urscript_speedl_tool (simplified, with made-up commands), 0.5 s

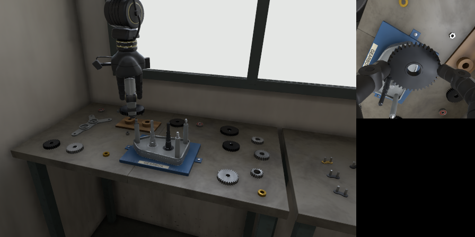R -149 299 727, 0 100 1, -20 -1 98, 68, tips 0 -49 176, 30 95 176, 0 42 178, -30 95 176. Camera 463, 0 43 90, 100 -1 0

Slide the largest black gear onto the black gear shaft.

speedl(in_tool([-0.175, -0.104, 0.010, 0.00, -0.01, 0.49]), a=5)
rq_move(165)
set_thumb([0.000, 0.000, 0.000])
set_index([0.000, 0.000, 0.000])
set_middle([0.000, 0.000, 0.000])
set_ring([0.000, 0.000, 0.000])
